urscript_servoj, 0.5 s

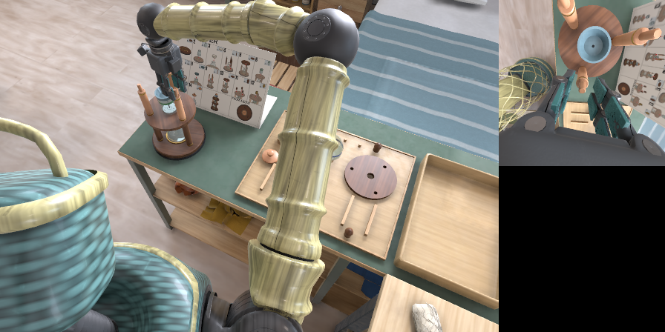R joints 120 15 61 89 121 74 9, 770 61 322, -1 0 -100, 78 -62 -1, 35. Torso joints 688. Camera 1 -215 1065, 54 3 -84, 3 -100 -2
servoj([2.0928, 0.2691, 1.0681, 1.5466, 2.1137, 1.2866, 0.1625])
rq_move(175)
set_torso([0.688])

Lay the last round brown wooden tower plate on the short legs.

servoj([2.1760, 0.3980, 1.0679, 1.6444, 2.1185, 1.3114, 0.1733])
rq_move(157)
